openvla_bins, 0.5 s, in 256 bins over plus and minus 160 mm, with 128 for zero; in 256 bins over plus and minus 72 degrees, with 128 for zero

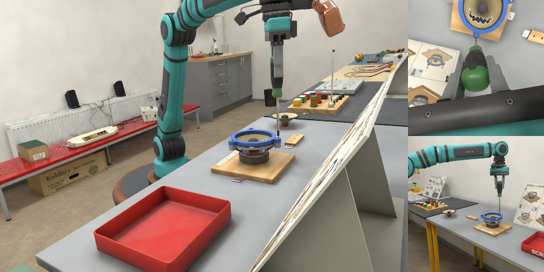R 180 -158 739, 9 96 28, 11 -29 95, 31. Camera 346, -8 -95 -30

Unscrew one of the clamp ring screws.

127 128 129 119 30 97 50
